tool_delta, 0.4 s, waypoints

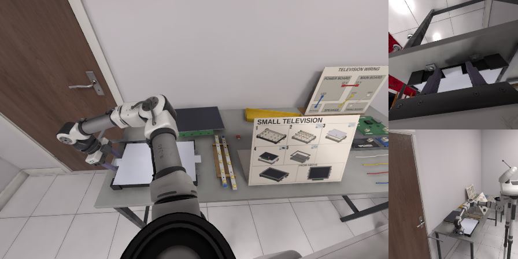R -366 591 362, 38 92 2, -5 0 100, 58. Base. Camera 626, 0 72 70, 100 0 0

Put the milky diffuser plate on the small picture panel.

R500499500500500500471
